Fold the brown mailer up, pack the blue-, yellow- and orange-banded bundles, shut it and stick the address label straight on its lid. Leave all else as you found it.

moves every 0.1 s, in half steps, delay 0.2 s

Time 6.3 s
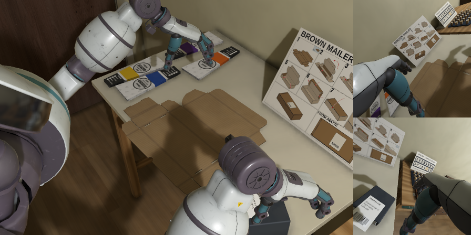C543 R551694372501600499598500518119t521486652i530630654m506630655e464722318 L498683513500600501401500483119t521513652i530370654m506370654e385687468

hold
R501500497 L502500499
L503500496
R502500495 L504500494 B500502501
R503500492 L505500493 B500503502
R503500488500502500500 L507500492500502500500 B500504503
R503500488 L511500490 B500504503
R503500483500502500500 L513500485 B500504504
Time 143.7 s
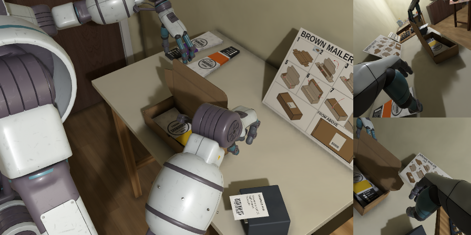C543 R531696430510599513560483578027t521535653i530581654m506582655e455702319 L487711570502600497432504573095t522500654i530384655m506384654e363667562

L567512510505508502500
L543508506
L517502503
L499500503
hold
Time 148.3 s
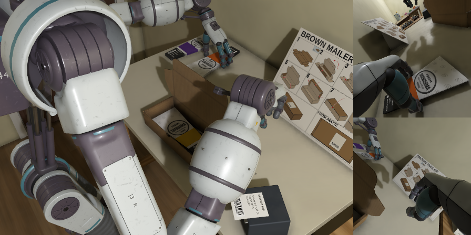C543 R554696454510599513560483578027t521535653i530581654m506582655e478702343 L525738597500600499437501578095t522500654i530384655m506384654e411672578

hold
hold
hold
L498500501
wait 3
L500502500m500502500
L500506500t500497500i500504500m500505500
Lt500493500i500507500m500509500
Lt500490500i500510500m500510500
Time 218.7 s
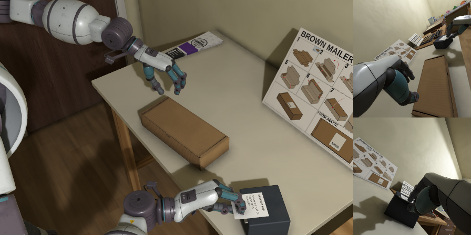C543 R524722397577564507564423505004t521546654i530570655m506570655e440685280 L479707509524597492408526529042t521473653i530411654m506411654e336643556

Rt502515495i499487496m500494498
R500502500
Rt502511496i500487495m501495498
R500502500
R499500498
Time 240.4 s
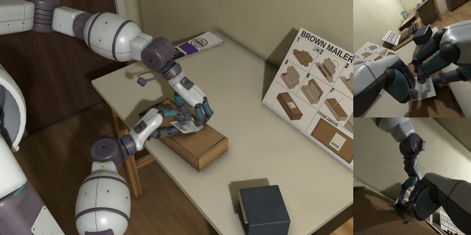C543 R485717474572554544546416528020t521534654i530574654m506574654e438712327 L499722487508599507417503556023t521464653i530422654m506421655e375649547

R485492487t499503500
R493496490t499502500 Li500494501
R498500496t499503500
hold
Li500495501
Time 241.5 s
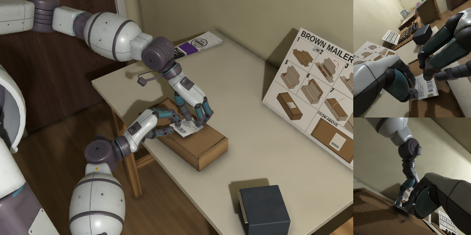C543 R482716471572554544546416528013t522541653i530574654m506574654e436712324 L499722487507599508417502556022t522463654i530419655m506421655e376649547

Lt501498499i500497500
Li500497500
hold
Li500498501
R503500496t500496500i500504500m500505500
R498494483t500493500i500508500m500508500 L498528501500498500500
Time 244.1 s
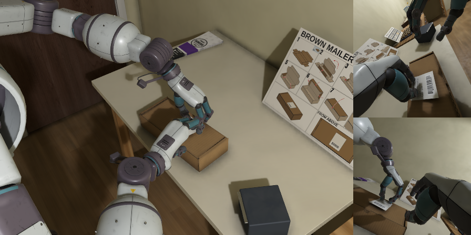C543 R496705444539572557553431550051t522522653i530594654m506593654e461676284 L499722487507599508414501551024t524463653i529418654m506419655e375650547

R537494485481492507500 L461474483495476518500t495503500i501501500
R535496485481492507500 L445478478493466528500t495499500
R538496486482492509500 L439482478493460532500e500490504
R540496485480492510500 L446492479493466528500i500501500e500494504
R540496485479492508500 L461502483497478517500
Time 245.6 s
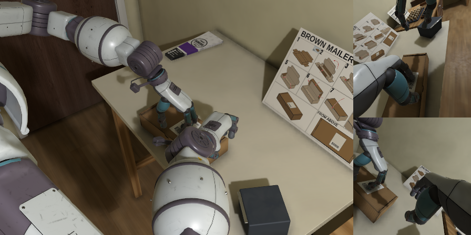C543 R518701435521593532551462577051t522522653i530594654m506593654e488641284 L482722479483599501404483522043t522474653i530410654m506411654e372652547

R503502501 L525512524
L532512529i500495501m499494502e519492498
L536512534e522490496
L541512536i500493501m499492502
L535514532i499492501m500492503
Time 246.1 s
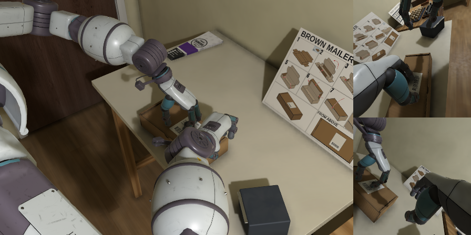C543 R518701435521593532551462577051t522522653i530594654m506593654e488641284 L487722482483599500404484523040t522474653i530414654m506414653e374652547

Li499491501m500491503
Li499491501m500491503
L501514506i500490502m499490504
Li500490502m499489504
Li500490502
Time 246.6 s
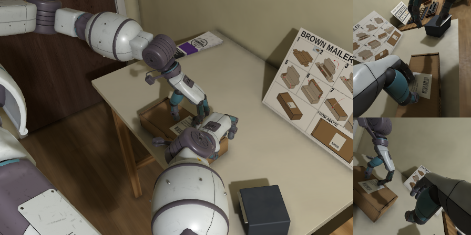C543 R518701435521593532551462577051t522522653i530594654m506593654e488641284 L493722487484599500404484523041t521474653i529413654m506413653e377650546

Lm499489503
L503506505t500503500i500488501m499486503
L503484505t500506500i500483501m499481503
L504466503t500509500i500481500m500478502
L503454501i500494499m500484500
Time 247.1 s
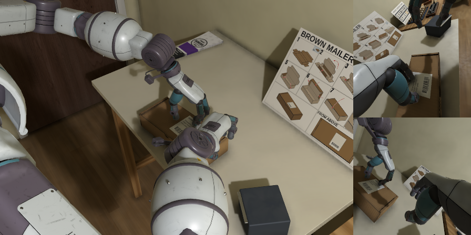C543 R518701435521593532551462577051t522522653i530594654m506593654e488641284 L493721488484599501404484523049t521475653i529405655m505407655e377650546

L496454502i500504499m501503498
L486460509500496500500i500508500m500510498
L476466518500492496500m500511499e469480519
L463468529501488493500
L450470539502484490500
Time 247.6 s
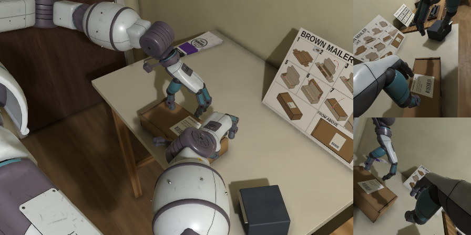C543 R518701435521593532551462577051t522522653i530594654m506593654e488641284 L492711489483599501404484521065t521483653i529399655m506397655e377646548

L437470548500480487500
L424474559501476484500
L412476567502472481500e365486523
L403478575503468479500e351482518
L396482579503466479500e340478508
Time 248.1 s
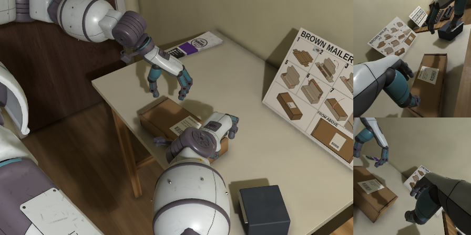C543 R518701435521593532551462577051t522522653i530594654m506593654e488641284 L477703501495600500400495504063t521484653i530400655m505400655e356643555

L392490580503466479500e336478496
L393490582502466477500e338468487
L413498564502472481500e375472484
L454502533
hold
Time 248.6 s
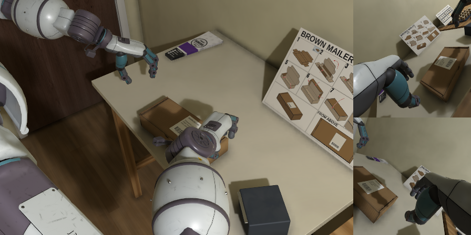C543 R518701435521593532551462577051t522522653i530594654m506593654e488640284 L452698521515599504404515475063t521484653i530400655m505400655e317637556

hold
hold
hold
hold
L498498501
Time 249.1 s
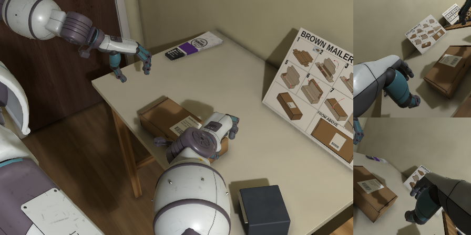C543 R519701435521593532551462577051t522522653i530594654m506593654e488641284 L449698523517598505406518472063t521484653i530400655m505401655e308635555

L498498501
hold
hold
hold
hold
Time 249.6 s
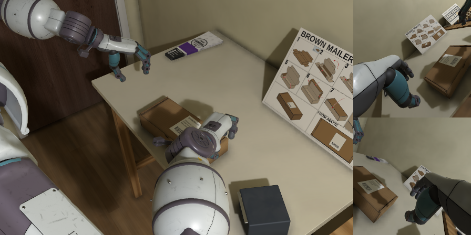C543 R518701435521593532551462577051t522522653i530594654m506593654e488641284 L449698523517598505406518472063t521484653i530400655m505401655e308634555

hold
hold
hold
hold
hold
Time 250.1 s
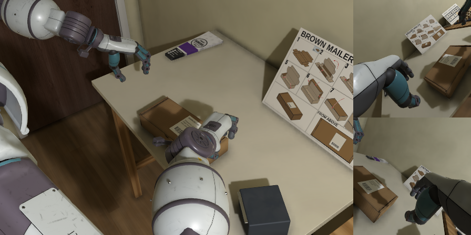C543 R518701435521593532551462577051t522522653i530594654m506593654e488641284 L448698523517598505406518472063t521484653i530400655m505401655e308634555

hold
hold
hold
hold
hold
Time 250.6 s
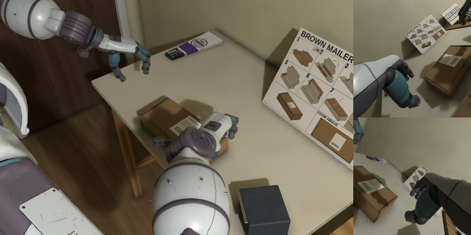C543 R518701435521593532551462577051t522522653i530594654m506593654e488641284 L448698523517598505406518472063t521484653i530400655m505401655e308634555

done
